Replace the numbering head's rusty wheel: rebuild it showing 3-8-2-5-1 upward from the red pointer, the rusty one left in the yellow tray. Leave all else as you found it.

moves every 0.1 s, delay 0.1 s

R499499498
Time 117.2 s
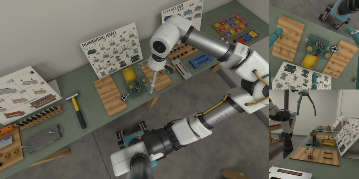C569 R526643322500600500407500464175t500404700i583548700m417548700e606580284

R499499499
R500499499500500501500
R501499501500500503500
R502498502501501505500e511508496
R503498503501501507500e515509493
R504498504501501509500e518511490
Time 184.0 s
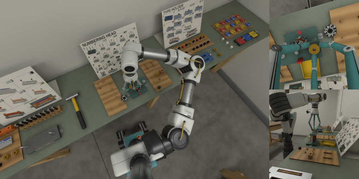C569 R495680323500600499404500527028t500480699i517511700m482510700e580631334

R499499498500563500500i505502499
R500499499500569500500i503501499
R499499499500571500500e506491496
R500499499500572500500m500499499
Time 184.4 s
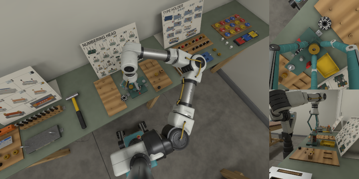C569 R495680324500600500436500577038t500475699i522513699m478513700e580628333

R499499498500572500500
R499499498500573500500e507489495
R499499498500572500500
R499498499500572500500
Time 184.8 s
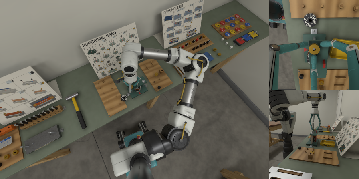C569 R495680323500600500523500597038t500475699i522513699m478512699e582623332

R500498499500572500500
R500499499500573500500e506491495
R500499499500573500500
R499499498501572500500e505487494
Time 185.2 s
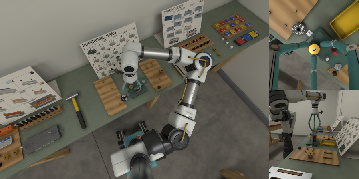C569 R495680323500600500582500558038t500475699i522513699m478512699e582621331

R499499498500572500500
R499499498500572500500
R499499499500572500500e504488494
R499498499500572499500
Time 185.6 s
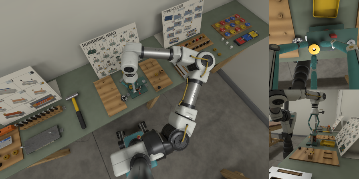C569 R495680323500600500598500479038t500475699i522513699m478512699e583617329

R499499498500572499500
R499499498500573500500e503486493
R499499499500573500500
R500499499500572500500
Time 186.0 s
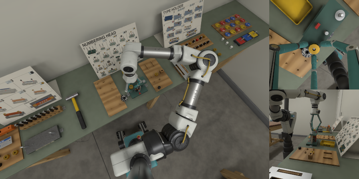C569 R495680323500600500551500414038t500475699i522513699m478512699e583612327

R500499498500572500500
R499499499500572500500e501488493
R499499499500572500500
R499498498500572500500
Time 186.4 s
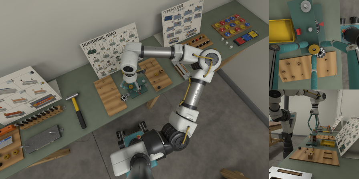C569 R495680324500600500461500408038t500475699i522513699m478512699e583606324

R500499498500572499500e502486492
R500499499500569499500t500502500i498499500m502500500
R500499499500550500500t500504500i496498500m504498500
R499499499500529500500t500504500i496498500
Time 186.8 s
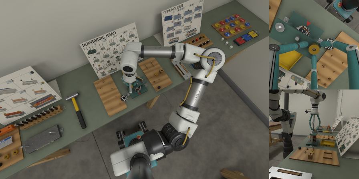C569 R495680324500600500410500456037t500476699i522513699m478512699e583603322

Rt500504500i496498500m503498500
Rt500504500i496498500m503498500
Rt500504500i496498500m503498500
Rt500501500i500499500m499500500
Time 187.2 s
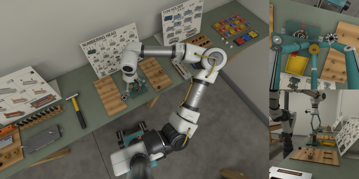C569 R495680324500600499402500480026t500481700i517510700m483510699e583601322

Rt500504498i495497498m505497498
Rt500508497i489494496m511494496
R499499498500487500500t500511497i486492495m514492496
R499498498500465500500m513493496e503507503
R499498498500445500500t500510497m513494496
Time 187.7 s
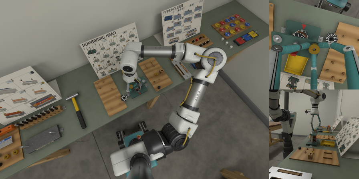C569 R495680324500600499406500467024t500482699i515510699m483508699e583602322

R499498498500433500500m514495496
R499499498500429500500i488491496e503517508
R499498498500428500500
R499498498500428500500
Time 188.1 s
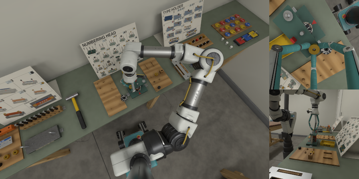C569 R495680323500600500447500415024t500482699i515510699m483508699e583605324

R499498498500428500500e503516507
R499499498500428500500m514496496
R500499498500427500500
R500499498500427500500e503514505
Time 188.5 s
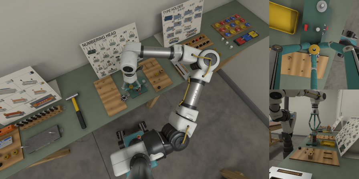C569 R495680323500600500536500407024t500482699i515509699m484508699e583612327

R500498498500427500500
R500498498500428501500
R500499498500428501500i488491495
R500499499500428500500e502516505
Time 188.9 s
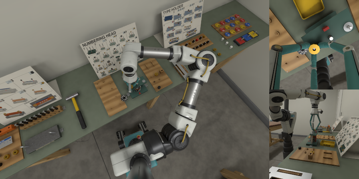C569 R495680323500600500593500464024t500482699i516509699m484509699e583616329

R500499499501427500500
R500498499501427500500e501511503
R500498499500427500500
R500499499500428500500
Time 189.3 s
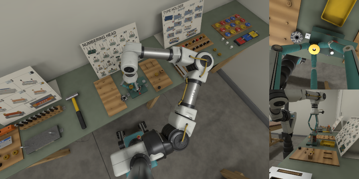C569 R495680324500600500590500545024t500482699i516509699m484509699e582620331

R499499499500428500500
R499499499500428500500e500514504
R499498499500427500500
R499499499500427500500e501512503
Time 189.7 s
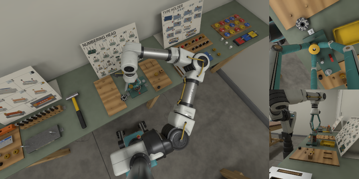C569 R495680324500600500538500593024t500482699i516509699m484509699e582624332

R499498499500427500500
R499498499500428500500
R499499499500428500500e499512503
R499499499500428500500
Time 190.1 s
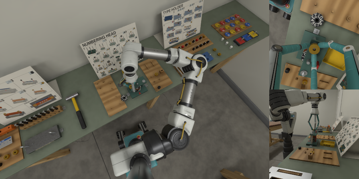C569 R495680323500600499448500586024t500482699i516509699m484509699e580628333

R499498498500427500500
R499498498500439500500t500505499i493495498m507498498e499509502
R499499498500461500500t500499500i500499500m500499500
Ri501500500m499500500
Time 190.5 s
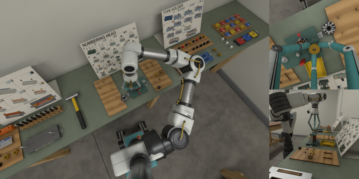C569 R495680323500600499405500531025t500481699i516510700m483509699e579631334

R499499498t500499500i501500500m499501500
R499499499500512500500t500498500i502501500m499502500
R499499499500535500500t500497500i503501500m499502500
R499499499500555500500t500496500i504502500m497503500e506491496
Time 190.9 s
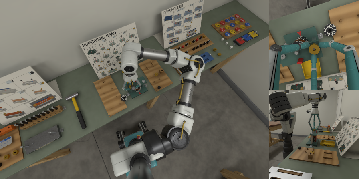C569 R495680323500600499406500533029t500479699i518510700m481510699e579631334

R500499498500567499500t500497500i503502500
R500499498500571499500t500498500
R499498498500572500500
R499499499501572500500e506492496
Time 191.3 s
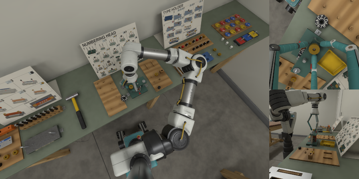C569 R495679323500600499453501588037t500475699i522512700m478513699e580628333

R500499499501572500500
R500499499500572500500e506488495
R500499498500572500500
R499499499500572500500
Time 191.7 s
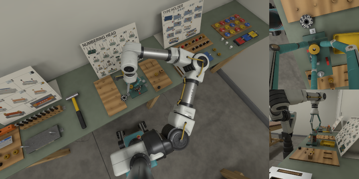C569 R495680324500600500542500591037t500475699i522512700m478513699e582623332

R499499498500572500500e505490495
R499499498500572500500
R499499499500573500500
R500498499500573500500e504488494
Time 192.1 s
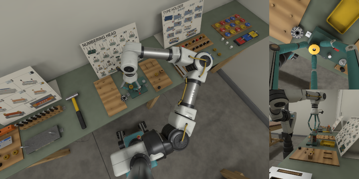C569 R495679323500600500595500530037t500475699i522512700m478513699e582619330

R500498499500573500500
R499498498501572500500
R499500498500572500500e504489494
R499499499500572500500
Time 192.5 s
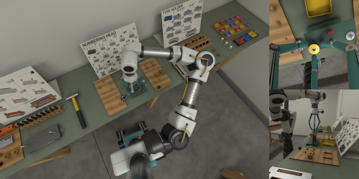C569 R495680324500600500587500450037t500475699i522512700m478513699e583616329

R499499499500572500500
R500498498500572499500e504486493
R499499498500572499500
R499499498500572500500
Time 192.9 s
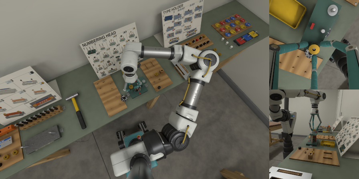C569 R495679323500600500522500402037t500475699i522512700m478513699e583610326

R499499499500572500500
R500499499500572500500e503487492
R500499499500573500500
R499499498500573500500
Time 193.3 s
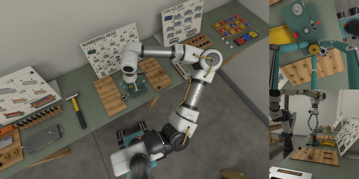C569 R495680323500600500443500418037t500475699i522512700m478513699e584606324

R499499498500572500500
R499499499500560500500t500504500i495497500m504497500e501487492
R499498499500539500500
Rt500504500i495497500m504498500
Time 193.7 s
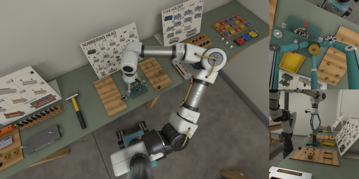C569 R495680323500600500405500470032t500478699i519511700m480511699e583602322

Rt500504500i495497500m504498500
Rt500504500i495497500m504498500
Rt500500501i498499499m501500500
Rt500504499i493496497m506497498
Rt500509497i487493495m511494496
R500500499500496500500t500512496i484492494m514492495
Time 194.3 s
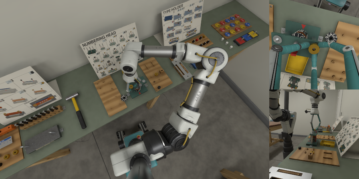C569 R495680324500600500402500480025t500480700i516509700m484509700e583600321

R499499499500477500500t500509497i487493495m511493496
R499499499500455500500t500506498i489494497m509494497
R499499499500438500500m510495497
R499499499501431500500t500507497i489494496m511495496e501516508
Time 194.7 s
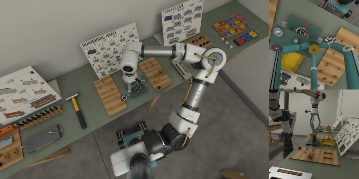C569 R495680324500600499418500443024t500481699i515509700m484509699e583604323

R499499499501429500500t500508498
R499499499501428500500t500507498i490494496m510495496
R499499499500427500500m510495497
R499499499500427500500t500508498i488493496m511495497e501517507
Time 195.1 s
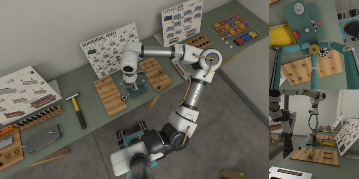C569 R495680324500600500475500403024t500481699i515509699m484509699e583608325

R499499498500427500500t500507498i490494496m510495497
R499499498501428500500t500508498i488493496m511494496
R499499498501428500500t500506499i490494497m510495497e501514505
R499499498501428500500t500508498i488493496m511494496
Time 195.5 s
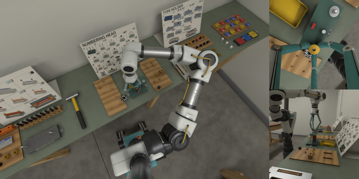C569 R495680323500600500563500422024t500481699i516509699m484509699e583614328

R499498498500427500500t500507498i490494497m510495497
R499499498500427500500e501513504
R499499498500427500500t500508497i488493496m511494496
R500499498500428500500t500506498i489494496m510495497
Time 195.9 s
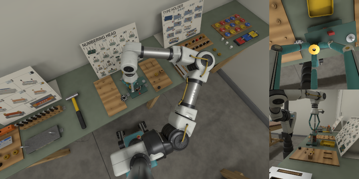C569 R495680323500600500600500494024t500481699i516509700m484509699e582618329

R500499498500428500500
R499499498500428500500t500508498i488493496m511494496e501514504
R500499498500427500500t500509498i487492496m512493496
R500498498500427500500t500510497i485492495m514493495
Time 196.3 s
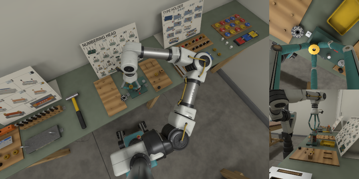C569 R495680323500600500579500561024t500481699i516509699m484509699e582621331

R500499498500427500500e502513503
R500499499500428500500
R500499499500428500500
R500498499500428500500t500506498i489494496m509494497e499512503
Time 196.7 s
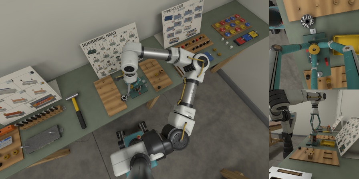C569 R495679323500600500498500600024t500482699i516509700m484510699e581626332

R500499499500427500500
R500499499500427500500t500507498i488493496m511494496
R500499498500427500500i489494496m510495497e498512503
R499499499500431500500t500506498i491495497m508496497
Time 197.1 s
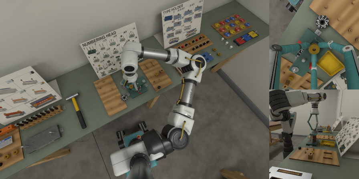C569 R495680324500600499424500565024t500481699i516509700m484509699e580630334

R499499499500450500500t500502499i497498499m503498499
R499499499500472500500t500499500i501500500m499500500
Rt500498500i501500500
R500499499501502500500t500498500i502501500m499501500
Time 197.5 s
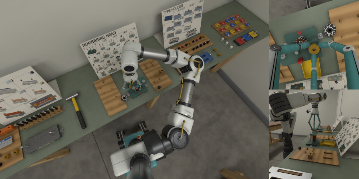C569 R495679323500600499404500528027t500480699i517510700m483509699e579631334

R500499498501523500500t500498500i502501500m498502500e504494497
R500499498500546500500t500497500i503502500m497502500
R499498498500562500500t500499500i502501500
R499499499500569500500t500499500i503502500m498501500
